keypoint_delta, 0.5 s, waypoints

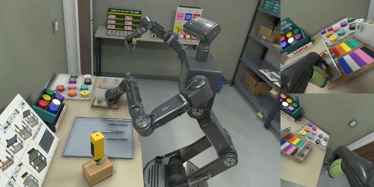R -26 531 1510, 1 100 -1, -100 1 7, 0, tips 14 38 123, 19 49 125, 7 44 69, -10 41 61, -21 40 55. L -108 762 1179, 0 97 24, 100 0 -4, 16, tips 14 -25 124, 15 -69 125, 6 -44 74, -10 -40 66, -21 -39 60. Base. Camera 1652, 5 50 86, 100 -9 0

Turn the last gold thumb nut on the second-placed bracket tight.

R500500501t501504499i500502500m500500500r500500500l500500500 L515500488505501499496501499t500501500i500500500m500500499l500500500 B500500500
